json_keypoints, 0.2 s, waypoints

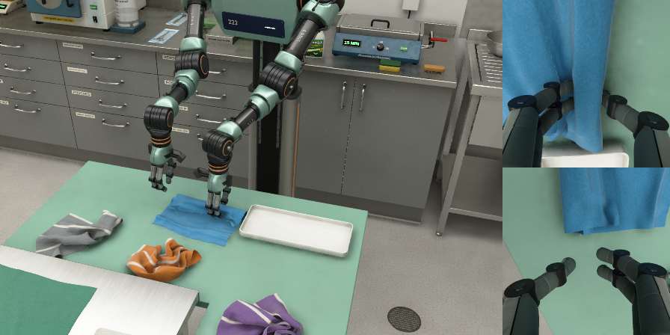R 599 -96 914, 0 -1 -100, 100 -2 0, 24, tips 0 -21 145, 12 20 146, -12 20 146. L 595 96 868, 0 0 -100, -100 3 0, 24, tips 0 23 146, 12 -19 147, -12 -18 147. Base. Camera 1762 703 1884, -77 -33 -55, -40 92 1
{"right": {"points": [598.2, -95.1, 1034.4, 576.5, -95.4, 914.3, 620.8, -96.2, 914.5], "thumb": [0.0, -21.2, 145.5], "index": [11.5, 20.0, 146.5], "middle": [-11.5, 20.3, 146.5]}, "left": {"points": [594.8, 96.0, 988.2, 572.7, 96.6, 868.2, 617.0, 95.3, 868.2], "thumb": [0.0, 22.7, 146.0], "index": [11.5, -19.3, 147.0], "middle": [-11.5, -18.1, 147.1]}, "base": [0.0, 0.0, 0.000]}

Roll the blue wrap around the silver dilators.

{"right": {"points": [598.2, -95.2, 1034.4, 576.3, -95.4, 914.4, 620.9, -96.2, 914.5], "thumb": [0.0, -21.6, 145.3], "index": [11.5, 20.7, 146.5], "middle": [-11.5, 20.2, 146.5]}, "left": {"points": [594.4, 95.9, 993.2, 579.7, 96.4, 873.2, 609.1, 95.5, 873.2], "thumb": [0.0, -3.8, 134.2], "index": [11.5, 1.4, 139.3], "middle": [-11.5, 2.6, 138.6]}, "base": [0.1, 0.0, 0.000]}
